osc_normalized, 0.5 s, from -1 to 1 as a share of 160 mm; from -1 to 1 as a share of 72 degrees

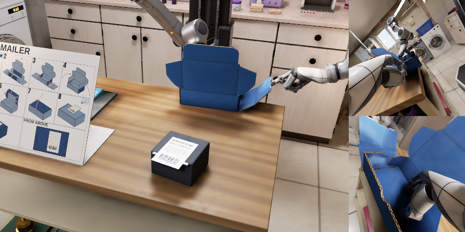R 519 117 819, 5 -5 -100, 83 55 1, 50, tips 13 17 134, 26 84 135, 7 84 135, -11 44 72. L 491 402 851, 6 -47 -88, -8 88 -47, 0, tips 28 -88 98, 25 -115 134, 6 -38 75, -11 -43 71. Base. Camera 1655 338 1410, -82 -24 -51, -29 96 1

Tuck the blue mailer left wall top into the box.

[0.000, 0.000, 0.000, 0.000, 0.000, 0.000, -0.09, 0.000, 0.006, 0.005, 0.000, 0.000, 0.000, 0.000, 0.000, 0.000, 0.000, 0.000, 0.000, 0.003, -0.052, 0.050, 0.014, 0.003, -0.012, 1.00, -0.046, 0.207, 0.178, 0.000, 0.215, 0.005, -0.006, -0.043, 0.207, 0.000, 0.000, 0.000, 0.000, 0.000, 0.000]
